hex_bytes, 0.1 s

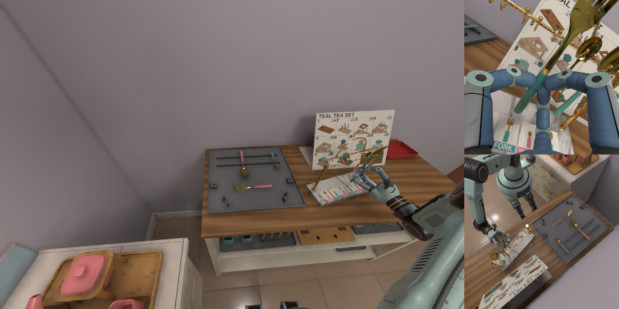R 556 541 461, -31 0 95, 95 -1 31, 6, tips 0 -16 132, 9 6 130, -4 5 131. Base. Head -3 44. Camera 674, 0 69 72, 100 0 0

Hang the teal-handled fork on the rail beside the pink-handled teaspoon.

800800800800800800FFF800800800800800800800800800800800800800800
